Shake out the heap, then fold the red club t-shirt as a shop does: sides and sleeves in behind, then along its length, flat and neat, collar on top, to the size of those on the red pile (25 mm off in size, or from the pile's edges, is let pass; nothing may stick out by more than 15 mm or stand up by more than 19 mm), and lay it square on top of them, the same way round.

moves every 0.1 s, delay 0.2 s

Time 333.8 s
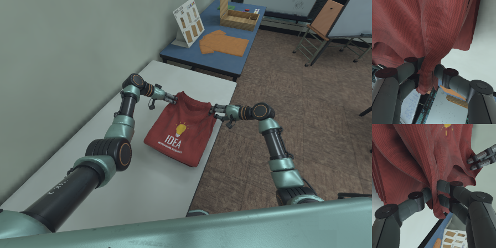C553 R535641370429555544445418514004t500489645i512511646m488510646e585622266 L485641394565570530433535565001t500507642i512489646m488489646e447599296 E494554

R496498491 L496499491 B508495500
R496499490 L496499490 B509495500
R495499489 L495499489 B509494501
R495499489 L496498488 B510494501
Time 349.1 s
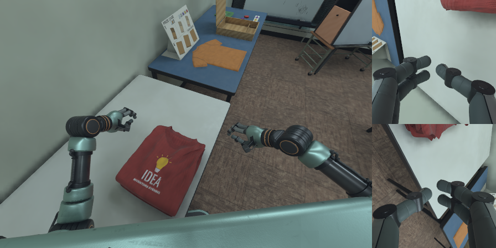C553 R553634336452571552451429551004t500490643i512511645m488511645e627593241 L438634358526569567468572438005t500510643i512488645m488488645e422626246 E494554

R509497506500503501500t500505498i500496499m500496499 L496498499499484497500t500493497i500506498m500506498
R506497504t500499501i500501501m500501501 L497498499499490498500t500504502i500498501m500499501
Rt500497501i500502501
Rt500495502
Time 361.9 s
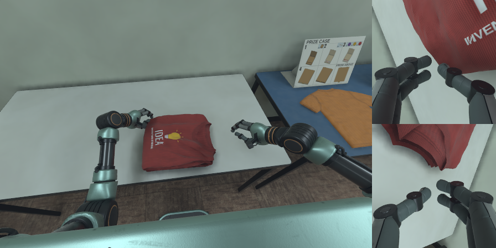C553 R557633339454570555454428553008t500487645i512512646m488512647e632584244 L453651372540570560462572442008t500514645i512488646m488489646e437625259 E494554

L505482473501503500500
L507492467500503500500
L508497465500503499500
L508499464500503499500
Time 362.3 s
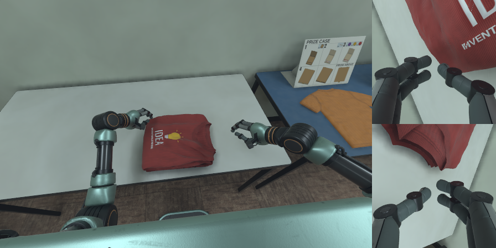C553 R557633339454570555454428553008t500487645i512512646m488512647e632584244 L454646366541569559460572443008t500514645i512488646m488489646e437627254 E494554

L507499464500504500500
L506499466500504500500
L504499479
L501499492
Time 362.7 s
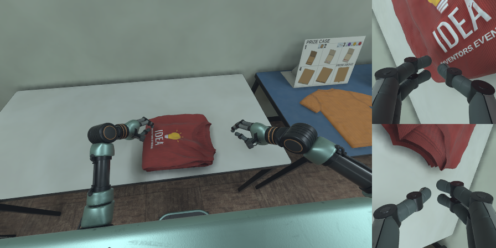C553 R557633339454570555454428553008t500487645i512512646m488512647e632584244 L457645353543569558459572445008t500514645i512488646m488489646e438629242 E494554

hold
hold
L499501500
L500503499
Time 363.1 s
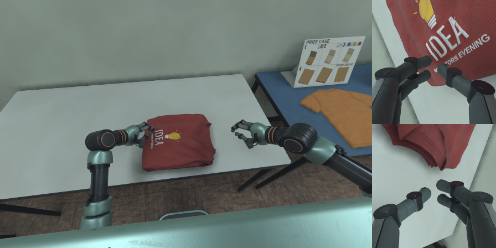C553 R557633339454570555454428553008t500487645i512512646m488512647e632584244 L458645346545569557457572446008t500514645i512488646m488489646e438629237 E494554

L500504499
L499505499
L499505499
L499506499
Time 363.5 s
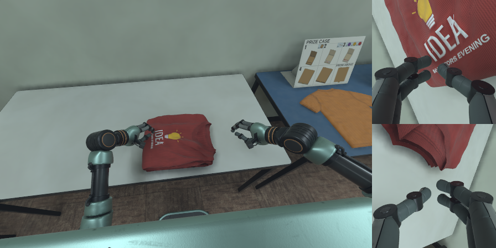C553 R557633339454570555454428553008t500487645i512512646m488512647e632584244 L459646346545569557457572446008t500514645i512488646m488489646e438629237 E494554

L500506499
L500505499
L500505499
L499505499
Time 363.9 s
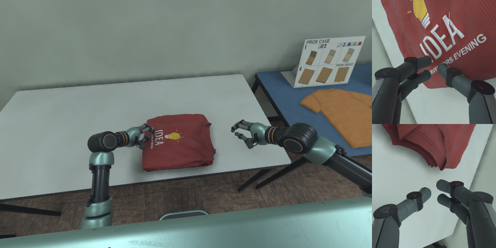C553 R557633339454570555454428553008t500487645i512512646m488512647e632584244 L458649346545569557457572446008t500514645i512488646m488489646e438629236 E494554

L499505499
L499505499
L499505499
L500505499
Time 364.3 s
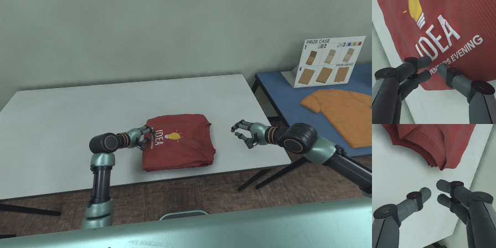C553 R557633339454570555454428553008t500487645i512512646m488512647e632584244 L458651346545569557457572446008t500514645i512488646m488489646e438629236 E494554

L500505499
L500505499
L499505499
L499505499
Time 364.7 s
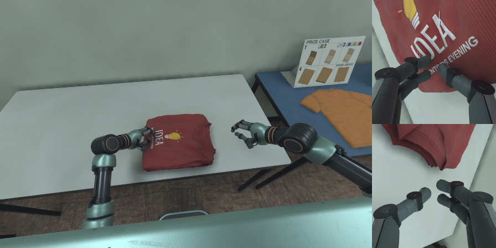C553 R557633339454570555454428553008t500487645i512512646m488512647e632584244 L459654346545569557457572446008t500514645i512488646m488489646e439629235 E494554

L499505499
L499505499
L500506499
L499506499
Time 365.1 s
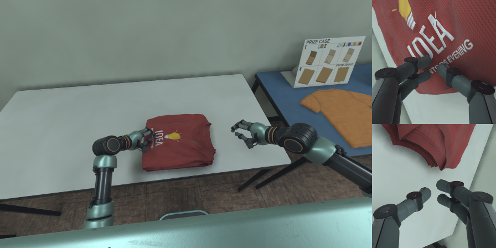C553 R557633339454570555454428553008t500487645i512512646m488512647e632584244 L458656346545569557457572446008t500513645i512488646m488489646e439629235 E494554

hold
L499498499t500501501
L500494499
L500493500
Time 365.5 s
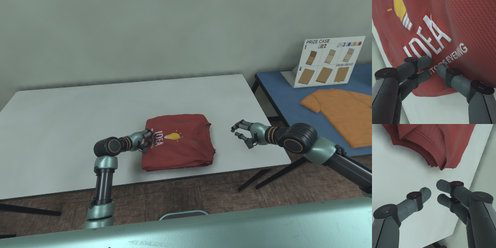C553 R557633339454570555454428553008t500487645i512512646m488512647e632584244 L458658346545569557457572446007t500512645i512488646m488489646e439629234 E494554

L500493500
L499493499t500501500
L499493499
L499493499
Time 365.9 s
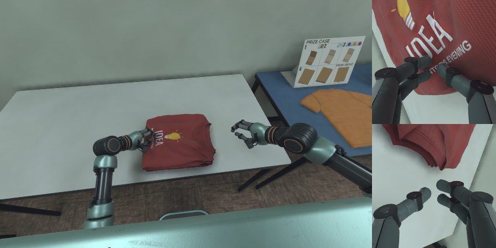C553 R557633339454570555454428553008t500487645i512512646m488512647e632584244 L459656346545569557457572446007t500513646i512488646m488489646e439629235 E494554

L500493499
L499493499t500499500
L499493500
L499493499
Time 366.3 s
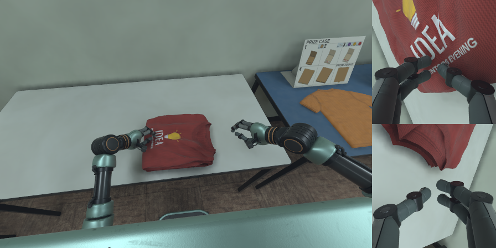C553 R557633339454570555454428553008t500487645i512512646m488512647e632584244 L458654346545569557457572446008t500514646i512488646m488489646e439629235 E494554

L500493499
L500493499
L500493499
L499493499
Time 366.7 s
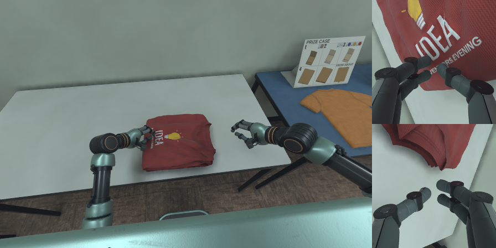C553 R557633339454570555454428553008t500487645i512512646m488512647e632584244 L458651346545569557457572446007t500513646i512488646m488489646e438629236 E494554

L499493499
L499493499
L500494499
L500494499
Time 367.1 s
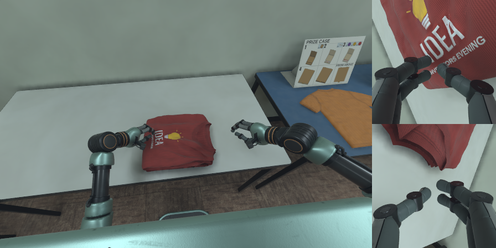C553 R557633339454570555454428553008t500487645i512512646m488512647e632584244 L458648346545569557457572446007t500513646i512488646m488489646e438629236 E494554

L500493499
L499493499
hold
L499498499
